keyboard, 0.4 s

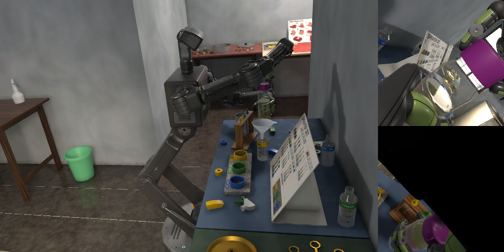R 322 516 1538, 0 100 0, -97 0 26, 47, tips 13 14 124, 24 76 126, 6 76 126, -10 43 56, -22 41 51. L 296 610 1507, -79 1 -61, -61 2 79, 28, tips 14 -17 125, 21 -61 123, 4 -58 122, -13 -63 122, -28 -80 109. Base. Camera 1642, -5 41 91, 99 11 0

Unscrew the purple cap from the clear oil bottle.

R> z10 thumb -4 -39 8 index 3 23 4 middle 0 21 6 L> x15 ring 0 1 -1 little 0 2 0
